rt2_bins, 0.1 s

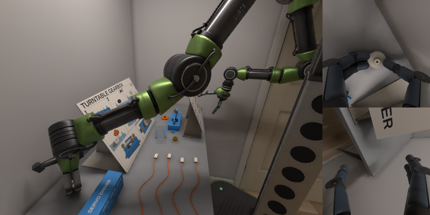R 357 -146 82, 68 19 -71, 68 18 71, 126, tips 0 -75 146, 12 74 147, -12 74 147. L 438 679 3, 5 10 -99, 98 -20 3, 26, tips 0 22 129, 12 -21 131, -12 -21 131. Base. Camera -22 749 443, 61 -69 -39, -75 -66 1

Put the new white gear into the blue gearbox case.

0 128 128 128 128 128 128 0 128 128 128 128 128 128 128 128 128 128 128 128 128 128 128 233 128 127 128 128 128 128 128 128 128 128 128 128
